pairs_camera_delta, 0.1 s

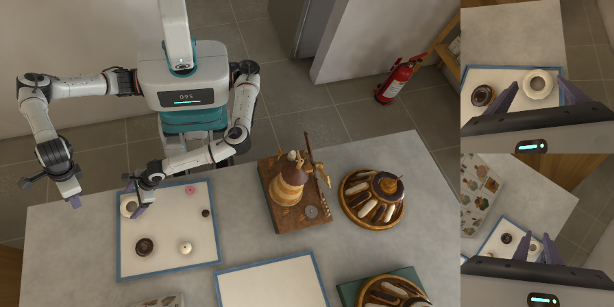R -489 144 915, -22 57 79, -58 -73 36, 32. L -398 199 1171, -55 54 64, -34 -84 42, 105. Base. Camera 1204, 2 -45 -89

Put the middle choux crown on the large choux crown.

R: position x=+0 y=+0 z=+0 | L: position x=+0 y=+3 z=+2 rotation rx=+0.0 ry=-0.1 rz=-0.2 | base forward=+0 left=+0 turn_left=+0.0
